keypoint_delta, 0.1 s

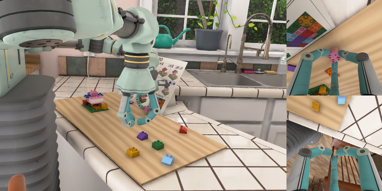R -11 249 578, 0 100 0, 48 0 -88, 12, tips 0 -14 133, 12 7 133, -12 7 133. L 41 395 1136, 0 100 0, 57 0 -82, 29, tips 0 21 145, 20 -10 145, -21 -10 145. Base. Camera 442, 1 28 96, 100 -5 0

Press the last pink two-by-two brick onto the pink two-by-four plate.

R499500500499499504503499496t500501499i500500500m500500500 L430465514491500511508500487t500482491i473514484m527514485 B500500500
